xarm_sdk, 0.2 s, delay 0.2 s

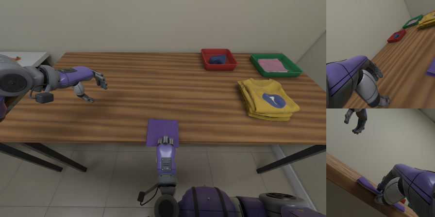R 383 2 8, 79 0 -62, 62 0 79, 4, tips 15 35 126, 21 55 126, 4 54 127, -14 51 123. L 502 240 178, 19 -12 -97, -84 49 -23, 49, tips 15 -15 124, 21 -79 125, 3 -80 126, -13 -80 122. Base. Head 0 52. Camera 168 0 506, 62 0 -78, 0 -100 0
right.set_servo_cartesian([383.2, 1.8, 7.9, 128.0, 0.0, 89.7])
right.set_gripper_position(37)
right.move_thumb(15.0, 35.3, 125.7)
right.move_index(21.5, 54.9, 126.3)
right.move_middle(4.0, 54.0, 126.7)
right.move_ring(-13.8, 50.7, 123.0)
left.set_servo_cartesian([502.3, 240.3, 177.7, -167.0, -0.1, -120.2])
left.set_gripper_position(437)
left.move_thumb(14.5, -15.0, 124.3)
left.move_index(20.9, -79.0, 125.4)
left.move_middle(3.5, -79.6, 125.7)
left.move_ring(-12.8, -79.8, 121.8)
base.move(0.0, 0.0, 0.0)
head.move(0.0, 51.7)

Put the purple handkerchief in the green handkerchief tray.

right.set_servo_cartesian([383.0, 1.6, 5.0, 128.4, -0.1, 89.7])
right.set_gripper_position(0)
right.move_thumb(22.0, 83.6, 97.4)
right.move_index(17.7, 23.7, 110.8)
right.move_middle(4.7, 37.8, 117.4)
right.move_ring(-11.2, 41.6, 118.8)
left.set_servo_cartesian([502.6, 240.3, 177.6, -167.0, -0.1, -120.2])
left.set_gripper_position(438)
left.move_thumb(14.6, -14.8, 124.3)
left.move_index(20.9, -78.7, 125.4)
left.move_middle(3.5, -79.1, 125.6)
base.move(0.1, -0.2, 0.0)
head.move(-0.1, 51.7)
